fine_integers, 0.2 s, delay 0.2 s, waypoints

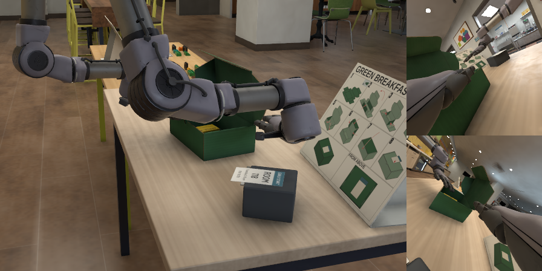R 434 -290 881, 20 36 -91, 46 79 41, 29, tips 56 104 74, 30 143 97, 5 154 102, -20 144 98, -44 120 88. L 337 40 834, 11 -47 -87, -48 75 -46, 29, tips 56 -104 74, 30 -143 97, 5 -153 102, -20 -144 97, -44 -122 85. Base. Camera -322 -1139 1345, 50 79 -35, 85 -53 1
43404,-28975,88111,7706,28735,6191,2932,5563,10403,7429,3029,14319,9684,500,15351,10205,-2008,14450,9770,-4372,11970,8849,33663,3982,83350,7844,-29169,7823,2950,5567,-10368,7423,3030,-14331,9696,500,-15304,10220,-2008,-14432,9711,-4417,-12152,8518,0,0,0

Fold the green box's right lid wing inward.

49201,-27345,88156,8054,29172,6389,2800,5572,10338,7436,3020,14256,9768,500,15274,10261,-1976,14394,9803,-4381,12209,8505,33930,3767,81006,7872,-29185,7832,2946,5567,-10365,7425,3042,-14328,9699,500,-15401,10117,-2045,-14523,9665,-4389,-12152,8517,28,36,-2
